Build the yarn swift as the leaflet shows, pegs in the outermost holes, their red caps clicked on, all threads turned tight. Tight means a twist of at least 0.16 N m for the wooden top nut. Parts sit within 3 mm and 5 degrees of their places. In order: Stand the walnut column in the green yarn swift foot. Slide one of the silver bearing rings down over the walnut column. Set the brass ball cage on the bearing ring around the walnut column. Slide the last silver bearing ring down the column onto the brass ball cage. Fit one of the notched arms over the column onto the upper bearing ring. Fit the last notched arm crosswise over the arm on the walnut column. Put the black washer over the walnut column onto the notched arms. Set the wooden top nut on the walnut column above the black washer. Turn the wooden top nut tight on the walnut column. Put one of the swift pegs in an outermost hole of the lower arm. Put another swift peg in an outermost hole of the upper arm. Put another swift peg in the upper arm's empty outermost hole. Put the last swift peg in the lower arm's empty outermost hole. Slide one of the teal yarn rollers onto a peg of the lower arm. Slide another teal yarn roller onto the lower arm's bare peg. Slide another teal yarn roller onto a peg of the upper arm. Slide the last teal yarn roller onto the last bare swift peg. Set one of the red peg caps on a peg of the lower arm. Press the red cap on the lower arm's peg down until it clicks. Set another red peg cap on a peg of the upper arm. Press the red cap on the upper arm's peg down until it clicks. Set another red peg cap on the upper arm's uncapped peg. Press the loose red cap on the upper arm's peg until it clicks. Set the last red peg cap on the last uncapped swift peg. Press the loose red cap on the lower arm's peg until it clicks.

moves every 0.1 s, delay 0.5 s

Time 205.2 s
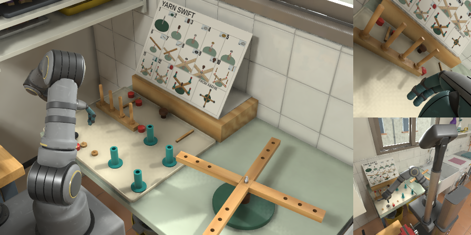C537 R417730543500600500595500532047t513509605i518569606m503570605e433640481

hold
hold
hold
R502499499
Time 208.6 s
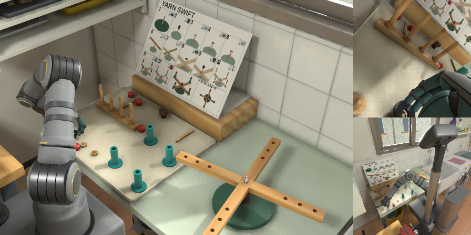C537 R414738544500600500594500533027t512519605i518559606m503558605e431643484

R573479480
R573480477
R573481475
R573482473t503514496
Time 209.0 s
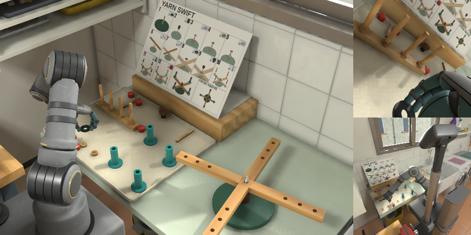C537 R430731541500600500594500533027t512519605i519559605m503558605e438635475

R572483471
R571484469
R570484467500500499500
R569485465
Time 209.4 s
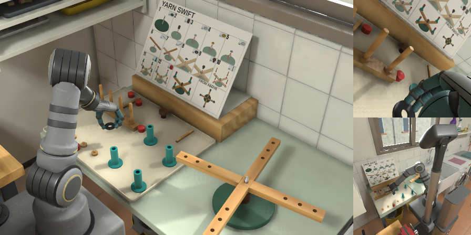C537 R452725535500600500594500533027t512519605i519559605m503558605e442629462

R569485464
R568486462
R567486460
R566487458
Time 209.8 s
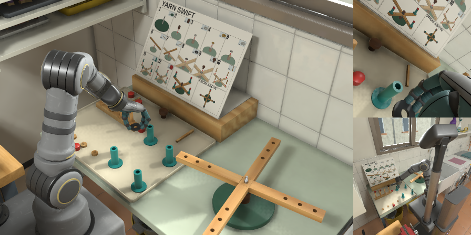C537 R474720527500600500594500533027t514519604i519559605m503558605e441625453

R565487456
R564488454
R563489453
R561490450
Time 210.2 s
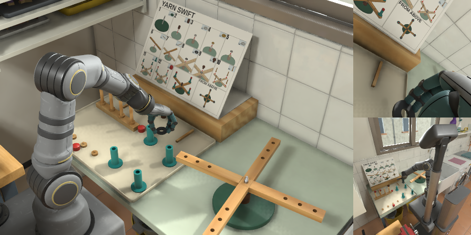C537 R495716516500600500594500533027t514519604i519559605m503558605e441624447

R559491449
R558492447e524505484
R557494446
R554499445
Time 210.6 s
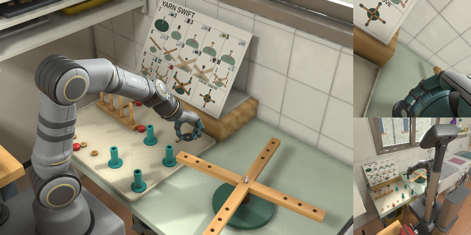C537 R514712503500600500594500533027t514519604i519559605m503558605e444624444

R549503447500500499500
R539508455
R528511467
R517510480
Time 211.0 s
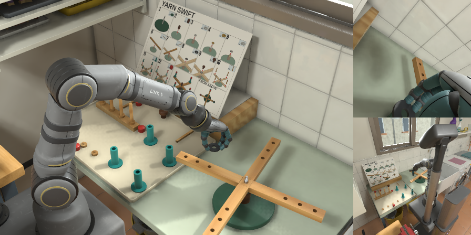C537 R533709487500600500594500533027t514519604i519559605m503558605e451625440

hold
hold
hold
hold
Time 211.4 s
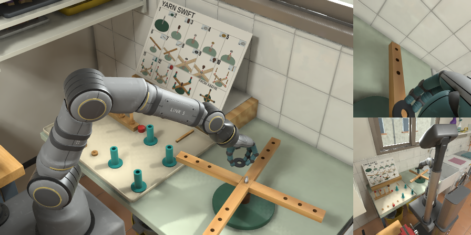C537 R547710472501600501594499533027t514519604i519559605m503558605e459628434

R500500500t501514497i498489497m501497499
hold
hold
R500500500
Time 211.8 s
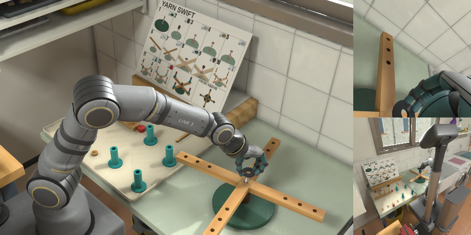C537 R550712468501600500594499533027t514519604i519559605m503558605e461629433

R499500500
hold
hold
hold
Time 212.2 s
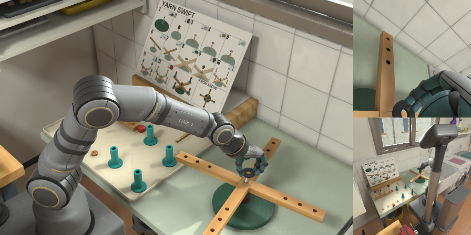C537 R550712468501600500594499533027t514518604i517559605m504558605e461629433

R498503501500500501500
R497507501501500502500
R496511501
R497513500
R498514500
R499514501t500514497
R500512501
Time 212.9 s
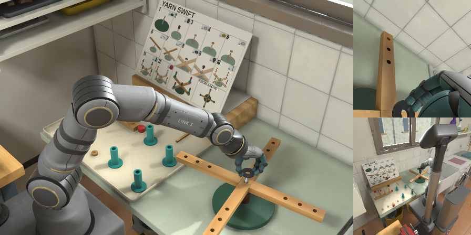C537 R550713468501600500594499533027t514518604i517559605m504558605e461629433

R501509501
R501506500
Rt501511498i500492498m500497499
Rt500504500i500497500m500499500
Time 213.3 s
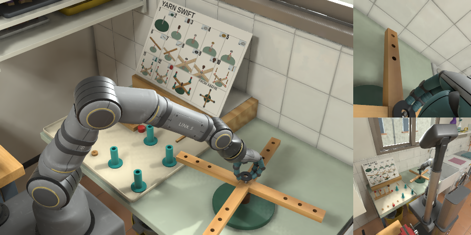C537 R549717468500600501594500533027t513519604i517559605m504558605e462630433

R501501499t500499500i500501500m500501500
R501500500t500499500i500502500m500502500
Rt500499500i500502500m500503500
Rt500498500i500503500m500503500
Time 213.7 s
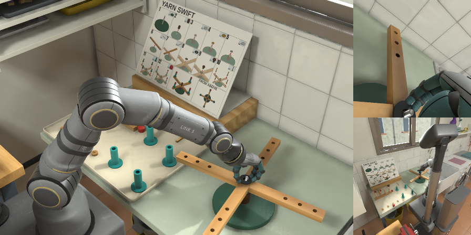C537 R549719469500600501594500533027t512518604i517559605m504558605e464631433

Rt500495500i500507500m500506500
Rt501495500i500508500m500506501
Ri500506500
Ri500501500m500502500
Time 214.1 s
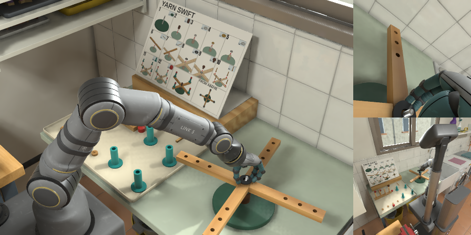C537 R549719469500600501594500533031t512516605i517561605m503560605e464631433

Rm500501500
R500496500m500501500
R500492500
R500485500
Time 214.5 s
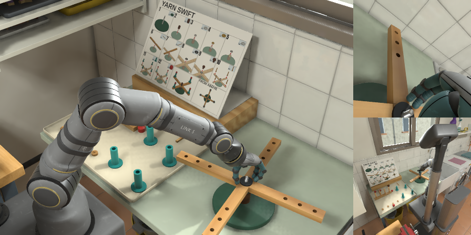C537 R549719469500600501594500533042t512512605i517568605m503566605e464631433

R499480502t500499500i500501500m500502500
R494480513500497500500
R486483525500494500500
R479489538500487500500
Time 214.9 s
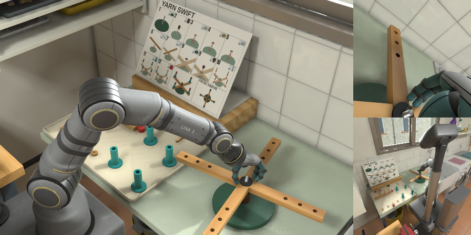C537 R549719469499600501594500533043t513511605i517567605m503567605e463630433

R474495546500482500500
R472498551500477500500
R471501552500475500500
R471503553500474500500
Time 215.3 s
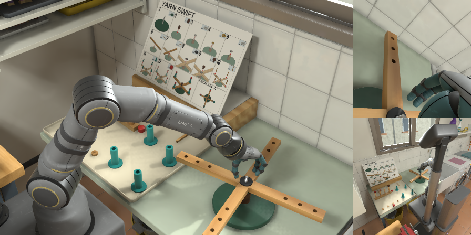C537 R548713471500600501594500535045t513510605i517568605m503569605e460629433

R471504553500474500500
R471505553500474501500
R471505553500474501500
R471506552500474501500e521513501
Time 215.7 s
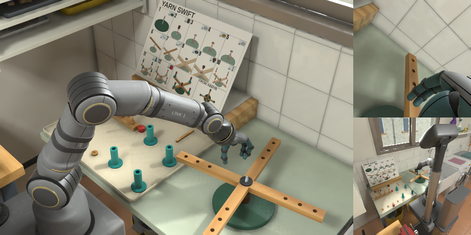C537 R539712486500600501584500554045t513510605i517568605m503569605e459628434

R471506552501474500500
R471507552501474500500
R471507552501474500500
R471507552500474500500
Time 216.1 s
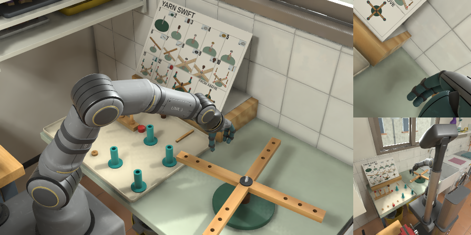C537 R530713502499600500567501575045t513510605i517568605m503569605e463630435

R471508552500474500500
R471508552500474500500
R472509552501474500500
R471509551501474500500
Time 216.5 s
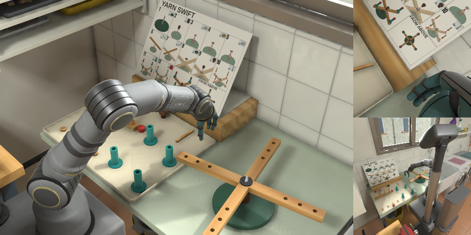C537 R521715518499600500544500590045t513510605i517568605m503569605e470635437

R471510551501474500500
R471510551500474500500
R472511551500474500500
R472511551500474500500
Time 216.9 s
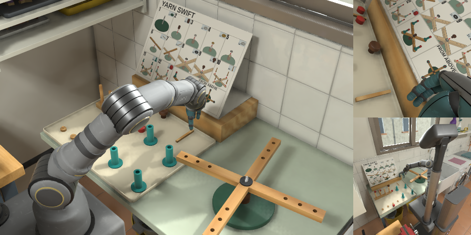C537 R512718534499600500517501599045t513510605i517568605m503569605e477642443

R471512551501475500500
R472514550501475499500
R473516547501477499500
R477518540500483500500
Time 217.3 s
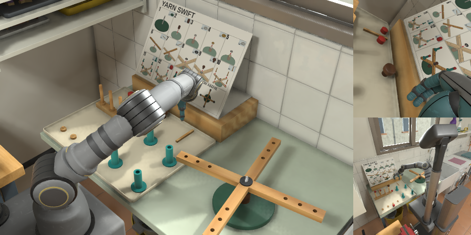C537 R503721549499600499489501599045t513510605i517568605m503569605e482652454

R482517531500490500500
R489512519
hold
hold
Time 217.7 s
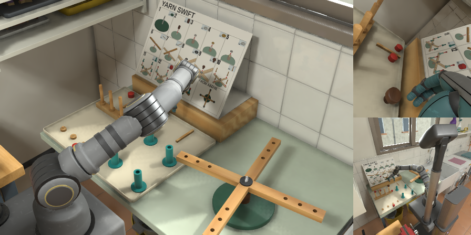C537 R494725565500600500463500593045t513510605i517568605m503569605e482665469

hold
R500499500
hold
hold
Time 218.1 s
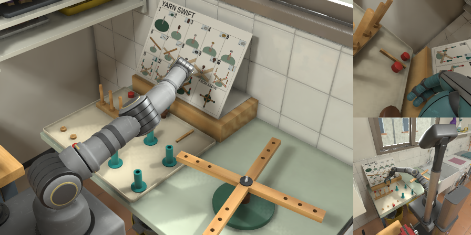C537 R490729573500600499455500589045t513510605i517568605m503569605e477673478

hold
hold
R501498499
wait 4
R499507500
R499515500501500500500
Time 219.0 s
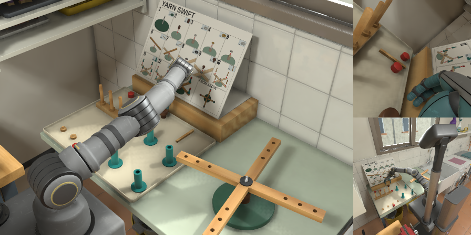C537 R490729573500600500455500589045t513510605i517568605m503569605e477673479

R498522500
R499525500t500503500i500497500m500497500
R499523500t500505500i500495500m500495500
R500519499m500495500
Rt500505500i500495500m500495500
R500506499t500504500i500495500m500495500
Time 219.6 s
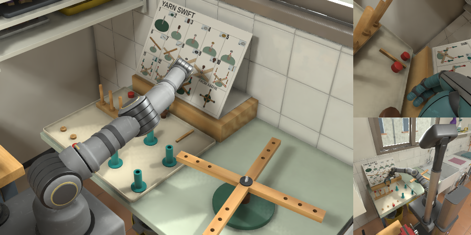C537 R489731573500600500455500589045t513510605i517568605m503569605e478674479

Rt500504500i500494500m500495500
Rt500504500i500494500m500495500
Rt500499500i500499500m500495500
Rm500495500
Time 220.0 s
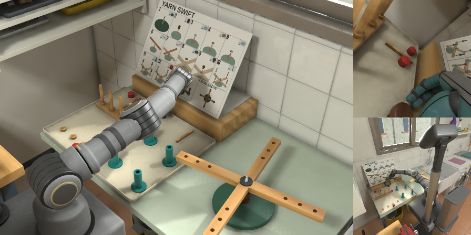C537 R489738574500600501455499589037t513514605i517564605m503564605e478677479

Rt500502500i500498500m500499500
Rt500509499i500494499m500499499
Rt501514497i500492498m500499499
Ri500492498m500498499
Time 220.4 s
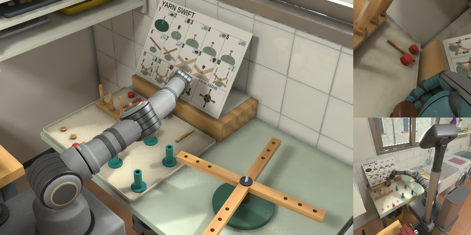C537 R489739573500600501455499589029t513517605i517559606m503558605e478677479

R501499500i500491498m500496499
R501494500
R501489498t501512498
R505484491
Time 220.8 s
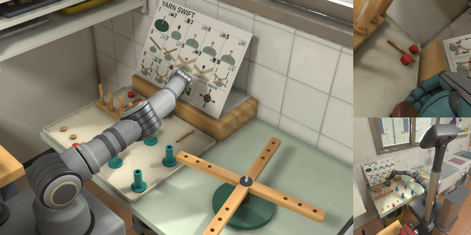C537 R489739573500600500455499589028t513517605i517558606m503557605e478677479

R510480481i499490498
R519477467e519478467
R526474455500501500500t501513497e522474456
R531474445t501514497i500490497
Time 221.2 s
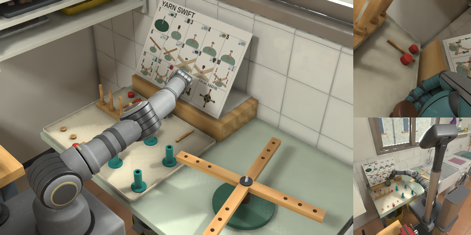C537 R489739574500600500455499589027t513518604i518558606m503556605e478677479

R534475439500502500500t501516497i500489497
R535477437m501496499
R536478436500502500500
R536479436500502500500
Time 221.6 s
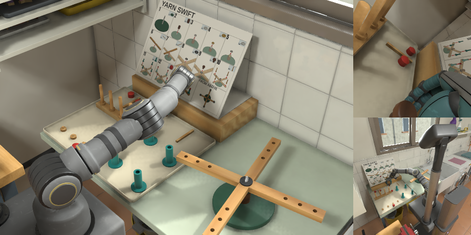C537 R492733568500600501455499589027t513518605i518558606m503556605e483671471

R536479436
R536480436499502500500
R536481436499502501500
R536482436t503515496e498494458
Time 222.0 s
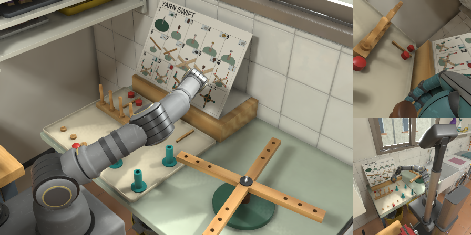C537 R503726550500600501457499590026t512518605i518558606m503556605e488663454

R536483435500502501500e498497459
R536483435500502500500e497499462
R536484435500502500500
R536484436500502500500
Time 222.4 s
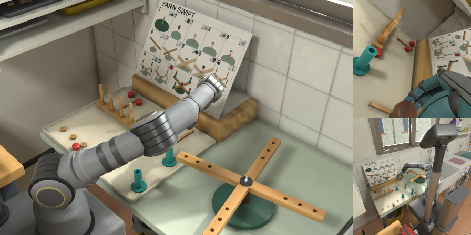C537 R514719530501600501459499591026t512518605i518558606m504556605e489658439

R537485435499502500500
R537486435499502500500
R537488435499502500500
R535490437500502500500
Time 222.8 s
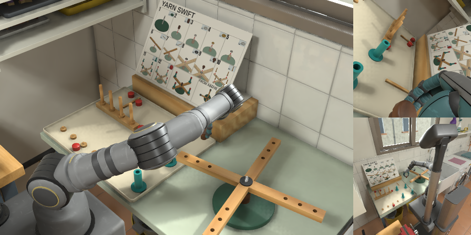C537 R525714511500600501461499592026t513518605i518558606m504556605e488657427

R533493441500502500500
R528498451
R521501462
R513503477
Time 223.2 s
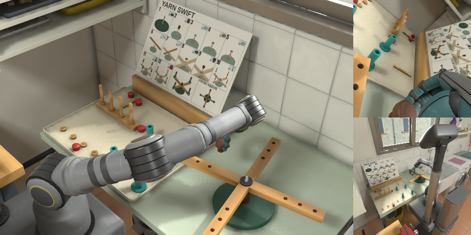C537 R537709491500600501463499593026t513518605i518558606m504556605e487658420

hold
hold
hold
hold
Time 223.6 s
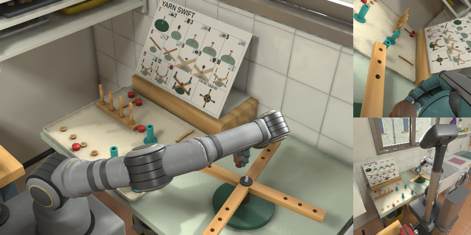C537 R547708473500600501465499594026t513518605i518558606m504556605e488661417

hold
hold
hold
R500500501
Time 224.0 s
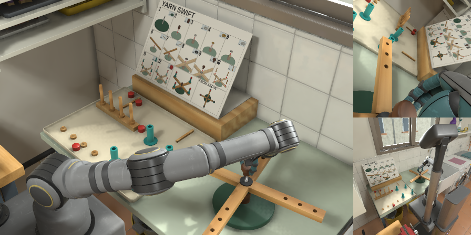C537 R549708469500600501465499594026t513518605i518558606m504556605e488662417

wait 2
R501504501
R502509501
R502513500
R501514500t501514497
R500511499499500501500
R499507499499502501500
R499503499499513501500
R499501500499527500500e484483476
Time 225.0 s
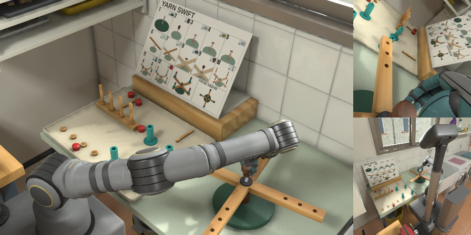C537 R549710469500600501465499594026t513518605i518558606m504556605e489663418

R500500500499545500500
R500500500500560500500
R499500500500571500500
R499501500500576500500
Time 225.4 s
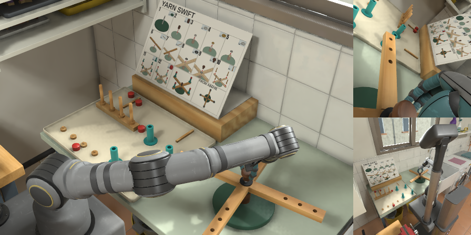C537 R549713469500600500465500594026t513518605i518558606m504556605e489663417

R498502501500577500500
R498503500500576500500t504514497i499490497m500497499
R498502500500571499500
R499500500500565498500t507515497
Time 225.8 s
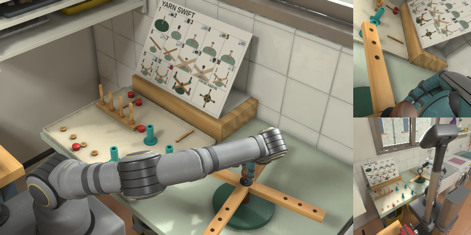C537 R550713469499600499510501599026t512518605i518557606m504556605e479652409

R501493500501561497500t504511498i499491498m500495499
R502490500501561497500i499492498m500496499
R502490500500564497500t500508499
R502491499499569497500t500508498i499490497e504509542
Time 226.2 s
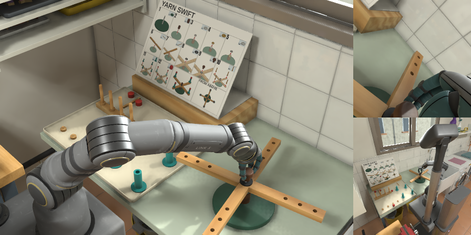C537 R549714469498600499579503562027t511518604i518557606m504558606e466633424

R502491499498573497500i499491497
R501491498498577497500
R500491499498577498500
R499492499498569498500
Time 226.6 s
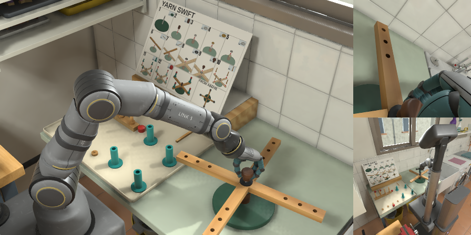C537 R549716469497600501600503501019t515524604i518555605m504555605e460629444

R498492500498557499500t499509498i499493498m500498499
R497492499499539499500t500504499i500497499m500499499
R496490499t501500500i501500500m500500499
R496491499500501500500t500499500i500501500m500500499
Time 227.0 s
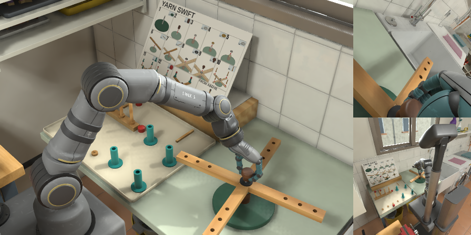C537 R550715469499600501573502431020t515522604i518555605m504554605e466636456

R497493499500482500500t500499500m500499499
R498496500500462500500t500500499i499499499m500499499
R499500501500447500500t499497499i499502499m500504499
R499500501500437500500t498491499i500508499m500511499
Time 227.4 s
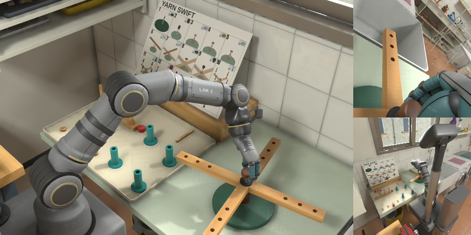C537 R550715469500600500522500402023t515521605i518557605m503557606e473645462

R499500501500433500500t497491500i500510500m500511499
R499500500500431500500t498496500i500506500m500506500
R499500500500431500500m500501500
R499500500500434500500i500499500
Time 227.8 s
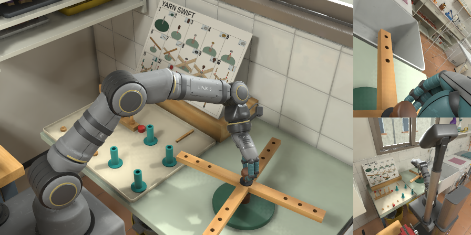C537 R549713468501600501539500408029t516517605i518560605m503558606e468639459

R500500500500437500500
R501500500500440499500e509500448
R502499500501442499500
R502498499501442499500
